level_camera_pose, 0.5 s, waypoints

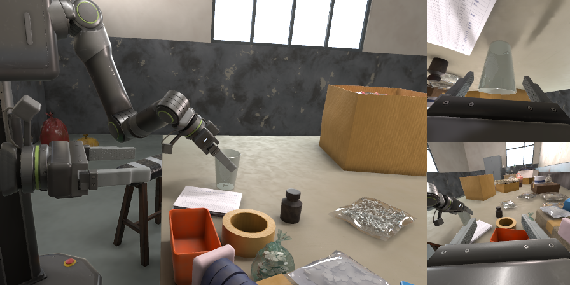R -120 176 450, 89 7 45, 45 0 -89, 91. L 45 283 782, 68 71 20, -28 0 96, 100. Camera 365, 2 29 96, 100 -5 0
R470544363589507545545500411091 L511571445568571520472500596100

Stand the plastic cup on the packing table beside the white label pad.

R470544362589507545545500411091 L496553441568571520472500596100
